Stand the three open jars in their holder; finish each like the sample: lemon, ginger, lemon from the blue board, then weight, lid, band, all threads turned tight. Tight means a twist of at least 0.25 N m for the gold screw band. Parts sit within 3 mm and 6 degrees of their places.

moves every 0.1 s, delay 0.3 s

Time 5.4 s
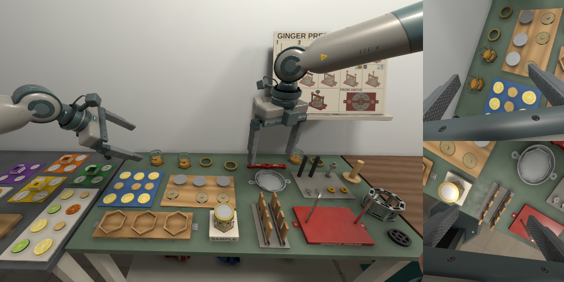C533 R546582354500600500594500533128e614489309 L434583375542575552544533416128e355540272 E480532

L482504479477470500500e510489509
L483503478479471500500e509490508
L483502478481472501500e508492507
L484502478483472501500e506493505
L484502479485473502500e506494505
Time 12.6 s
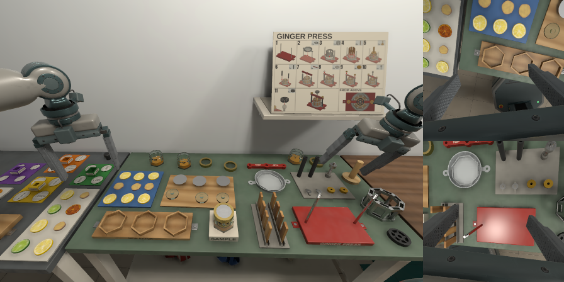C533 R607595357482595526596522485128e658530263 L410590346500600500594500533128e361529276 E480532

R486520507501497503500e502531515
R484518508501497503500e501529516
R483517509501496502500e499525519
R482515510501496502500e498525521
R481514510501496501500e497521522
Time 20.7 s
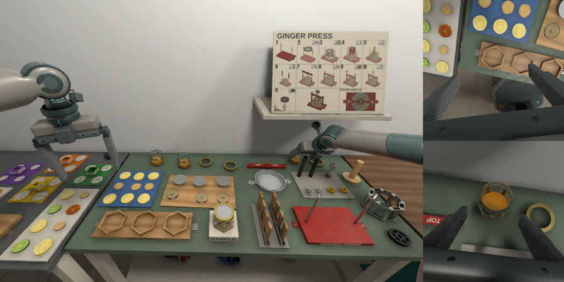C533 R614638425502581558600500497097e643555311 L410590346500600500594500533128e361530276 E480532

R500508512
R500505508
hold
R499500501
R499499499
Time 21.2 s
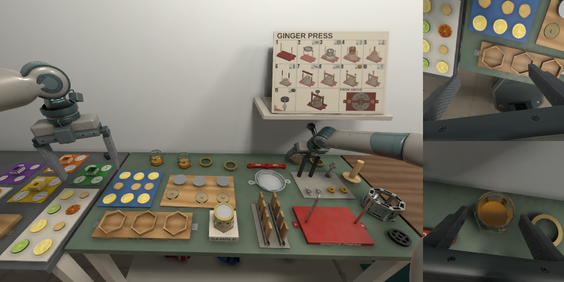C533 R614643433502581559600500497097e638556318 L410590345500600500594500533128e361530276 E480532

R499499499500500500493
hold
hold
hold
R500498499500500500470
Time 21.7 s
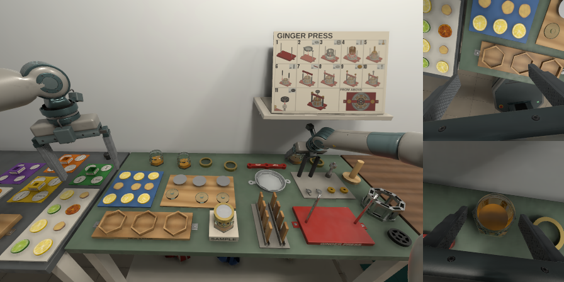C533 R614644435502581559600500497090e637557319 L410590345500600500594500533128e361530276 E480532

hold
hold
hold
hold
hold
R496490498502499500500
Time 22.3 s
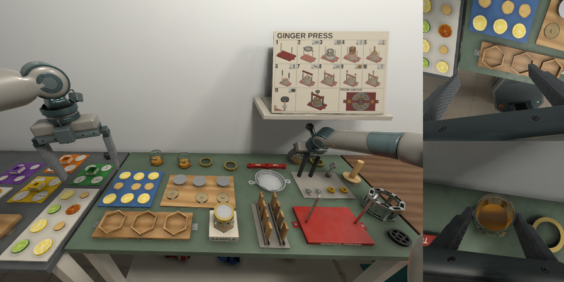C533 R615644435502581559600500497078e636557319 L410590345500600500594500533128e361530276 E480532

R492482496504498500500
R480474492508495500500
R469470486510492500500
R457470481511490501500
R448473477509490501500
R444478474506491501500
R442482472502492500500
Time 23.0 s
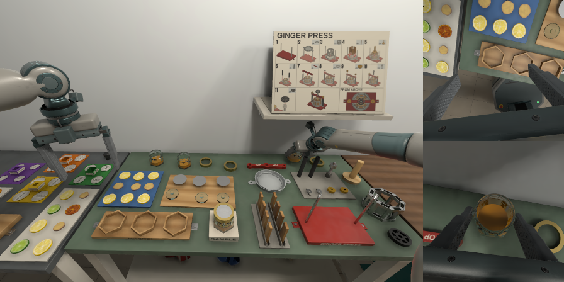C533 R610638433499577564600500502078e640556315 L410590345500600500594500533128e361530275 E480532

R442487470499493500500e495496506
R441490469497494500500e492494511
R442492467497495500500e489492514
R443494466497496500500e488494516
R445496464497496499500
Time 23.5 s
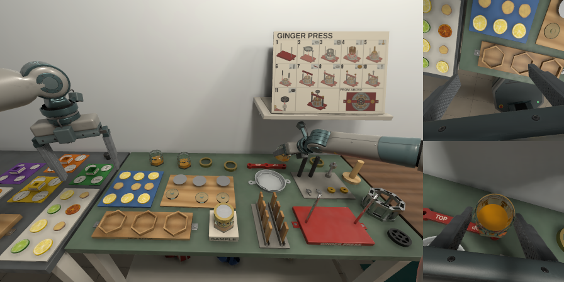C533 R588630423491572569599500514078e643556311 L410590345500600500594500533128e361530276 E480532

R445497463497496499500
R446498462497496500500
R446499462498495500500
R446500461498495500500
R446500461498495500500e475497526
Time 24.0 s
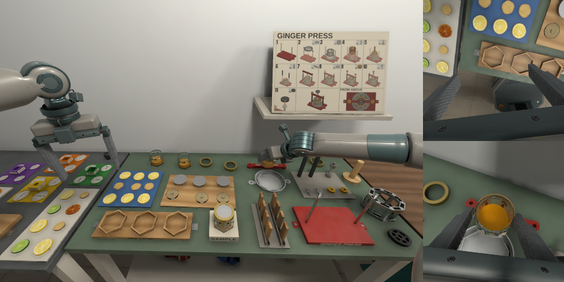C533 R565629410488575565598499520078e639554316 L410590345500600500594500533128e361530276 E480532

R446500460499496500500e473495528
R447500460499496500500
R447500460499495500500
R447500460498495500500
R447500461498495500500
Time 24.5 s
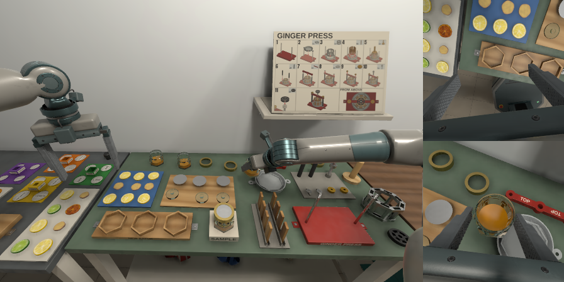C533 R543629395484577562597500525078e631553325 L410590345500600500594500533128e361530276 E480532

R447500461499495499500e453498534
R447500461499496499500e450499534
R447500460499495499500e445499533 Le501499501
R447500460498495500500e443501530
R447500460499495500500e440500529
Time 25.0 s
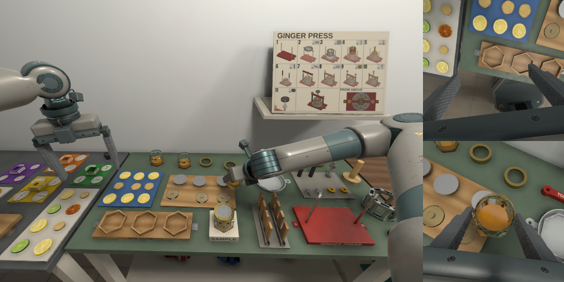C533 R522629379480578559595500532078e616553338 L410590345500600500594500533128e361530276 E480532

R447500460499495500500
R447500460499495500500
R447500461499495500500
R448501461499495500500
R450501462499495500500
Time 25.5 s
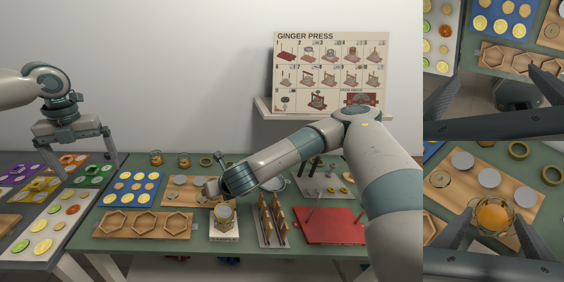C533 R500630363477579556593500538078e593553351 L410590345500600500594500533128e362529276 E480532

R453502464499496500500
R459502469499496500500e442505503
R465503473
R474505480499497500500
R483506485
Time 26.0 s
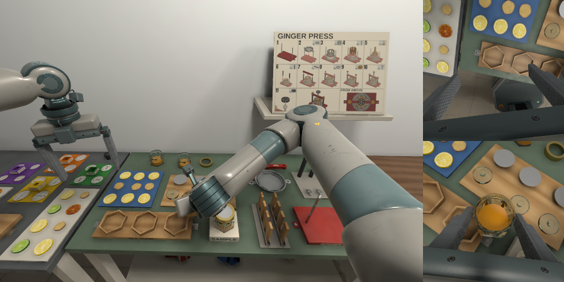C533 R479631348474580554590500544078e565556357 L410590345500600500594500533128e362529276 E480532

R491505492
hold
hold
hold
hold
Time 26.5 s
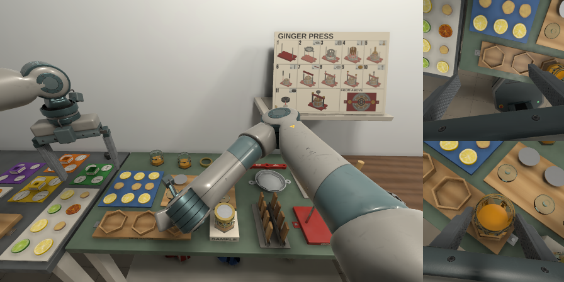C533 R469634340473581552588500547078e550558357 L411590345500600500594500533128e362529276 E480532

hold
hold
R502499500
hold
hold
R502499499
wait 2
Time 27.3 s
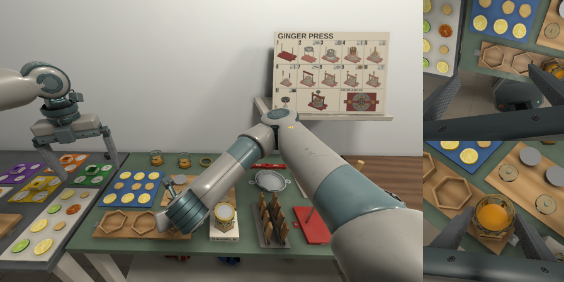C533 R468634340472581552588500547078e550558357 L411590345500600500594500533128e362529276 E480532

hold
R500499499
R500501499
R500503500
R500504500
R501505499
R501506499
R501506499
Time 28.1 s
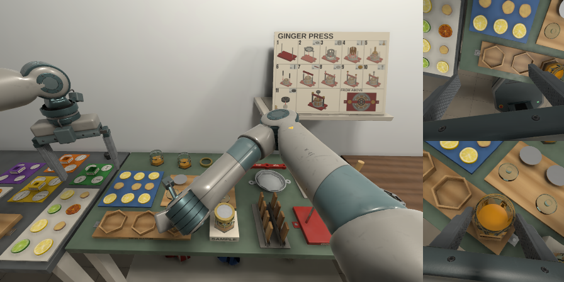C533 R468635340473581552588500547078e550559357 L411590345500600500594500533128e362529276 E480532

R500506499
R500506499
R501506499
R501506499
R501506499
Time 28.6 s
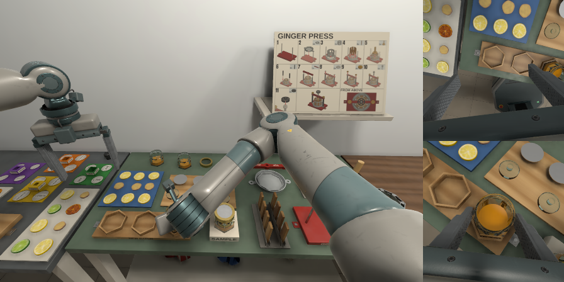C533 R468638341473581552588500547078e550561357 L411590345500600500594500533128e362529276 E480532

R501505499
hold
R501501499501500500515
hold
hold
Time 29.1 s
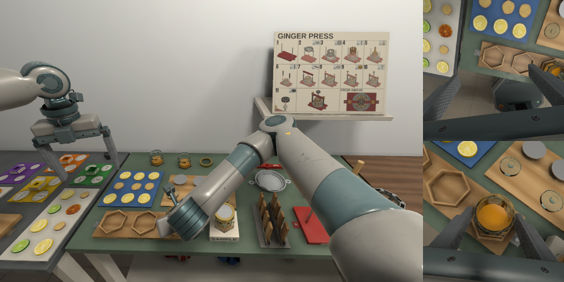C533 R468641341472581552588500547078e550564357 L411590345500600500594500533128e362529276 E480532

R501499499500500500500
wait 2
R500487499
R501475499499500500500
R505460500497500498500
R512453500493500496500
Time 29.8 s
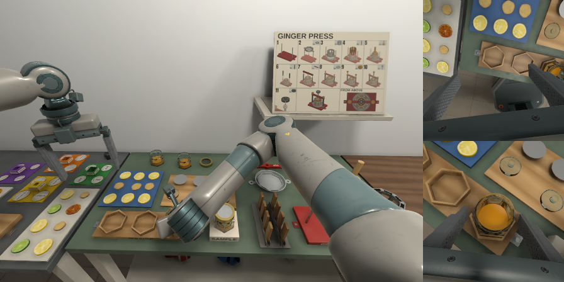C533 R469641340473581552588500547093e550564357 L410590345500600500594500533128e362529276 E480532

R522452502488500493500
R531457503483500491500
R537464504480500490500
R539470503478500489500
R537476502478500489500
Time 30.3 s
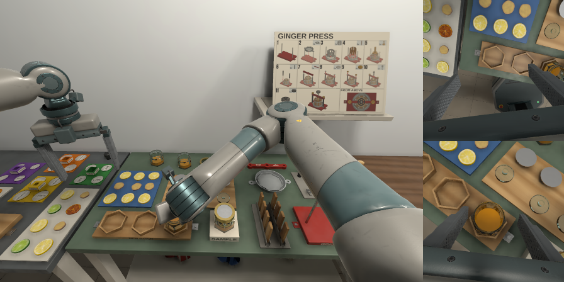C533 R472627341476585547588499547093e555551357 L411590345500600500594500533128e362529276 E480532

R533482500478500489500
R526490499478500488500e516493496
R520497497479500489500
R513500497484500492500
R507501497
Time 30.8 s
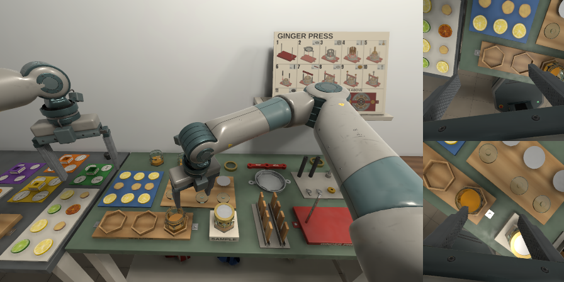C533 R486615343490597520588500547093e573539355 L410590345500600500594500533128e362529276 E480532

R503500498497500498500
hold
hold
hold
B501497497
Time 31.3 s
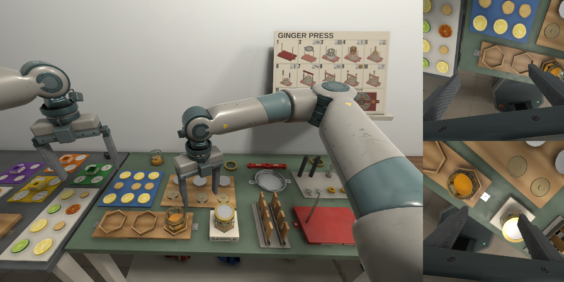C533 R491614342500600500588501547093e575539354 L411590345500600500594500533128e362529275 E480532

B504488489
B509476477
B514463465
B517453455
B519445448
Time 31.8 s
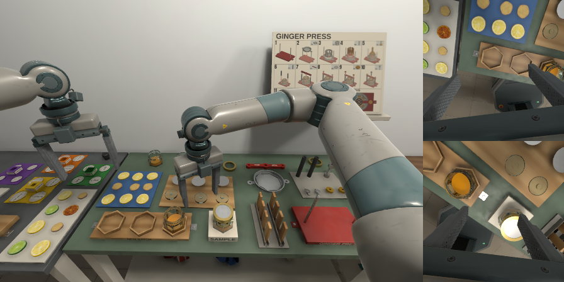C532 R492614342501600500588499547093e576539355 L411590346500600500594500533128e363529277 E480532

B520441444
B520440443
B518443446
B517449451
B515457458
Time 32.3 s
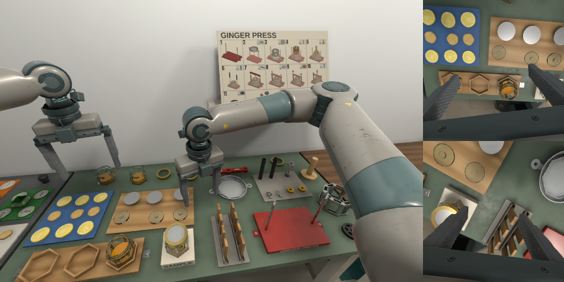C533 R492615342500600500588500547093e576539353 L411590345500600500594500533128e362529275 E480532

B512467467
B507479479
hold
hold
hold
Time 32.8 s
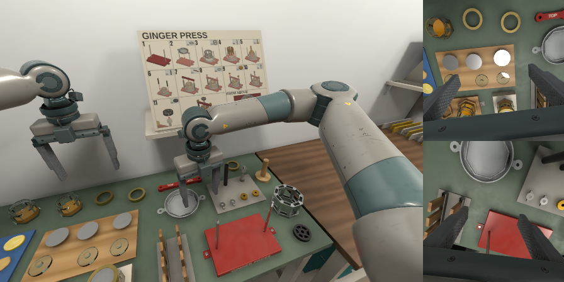C533 R491615341499600500588501547093e574539353 L410589345499600500594501533128e360529274 E480532

hold
hold
hold
hold
hold
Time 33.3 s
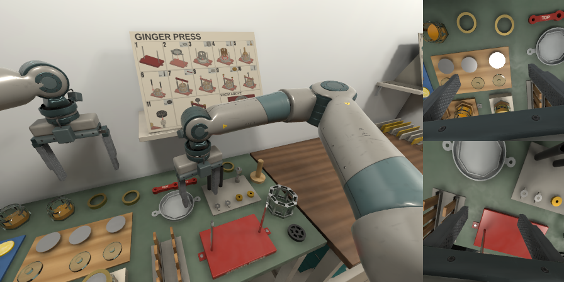C532 R492614342500600500588500547093e576539355 L411590345500600500594500533128e363529276 E480532

hold
hold
hold
hold
L492500500500500500467
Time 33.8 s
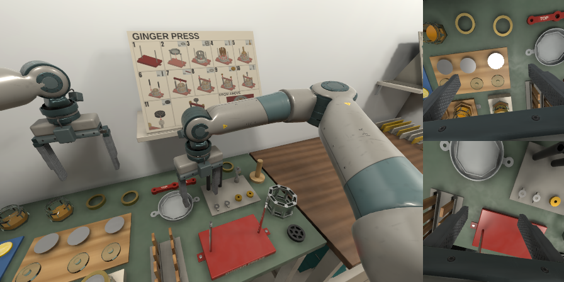C533 R491614342500600500588500547093e575539354 L411590345500600500594500533128e362529276 E480532

L481503501
L466512503
L456521504
L450530505
L448536506
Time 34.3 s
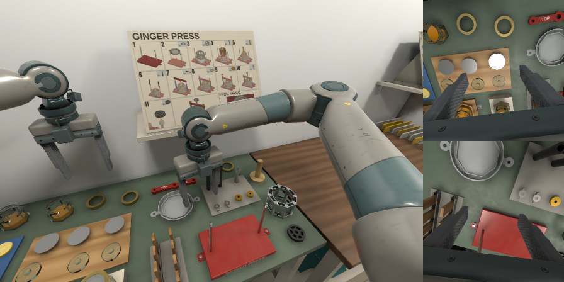C533 R491614342500600500588500547093e575539354 L408590346500600500594500533095e361530275 E480532

L447539506e487524489
L448540505e489521490
L448540505
L449541505
L450541505
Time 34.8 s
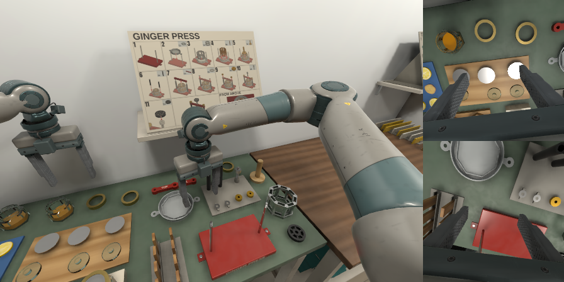C533 R491614342500600500588500547093e575539354 L389602348500600500594500533095e355538270 E480532

L452541505
L457537505
L464532504
L473525503
L480518501
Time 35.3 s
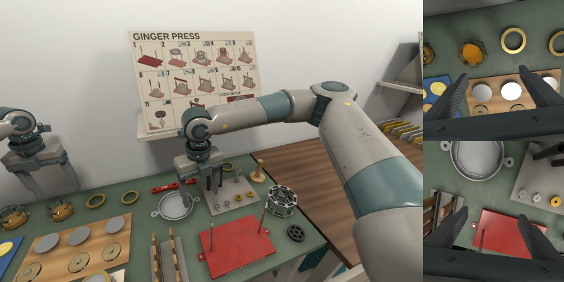C533 R491615342500600500588500547093e575539354 L368619351500600500594500533095e352548267 E480532

L488511500
hold
hold
hold
hold
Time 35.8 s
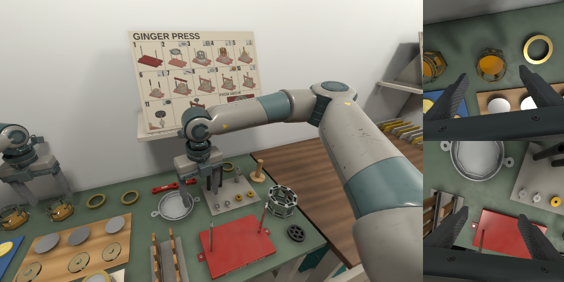C533 R491615342500600500588500547093e575539354 L356630352500600500594500533095e351554267 E480532

hold
hold
L502498500
hold
L503498500
L502498499
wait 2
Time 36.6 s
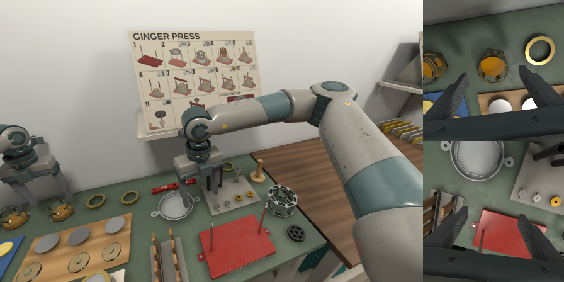C533 R491615342500600500588500547093e575539354 L356630352500600500594500533095e351554267 E480532

L500504499500495500497
L499509500500489500500e503504504
L499517500500485500500e504507507
L500522500500485500500
L501526499500489500500
L501525499
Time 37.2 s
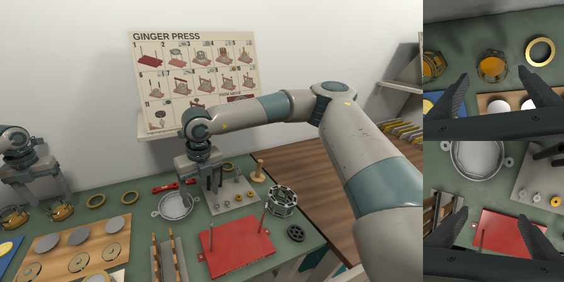C533 R491615342500600500588500547093e575539354 L356631353500600500593500538092e351555267 E480532

L501522499
L501519499
L501514499
L501510499
hold
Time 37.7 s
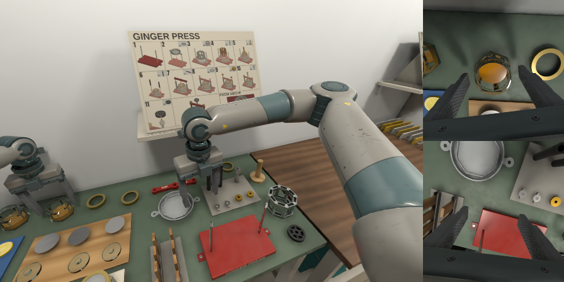C533 R491615342500600500588500547093e575539354 L356641353500600500586500550092e352559268 E480532

L501502499
hold
L501499499500500500493
hold
hold
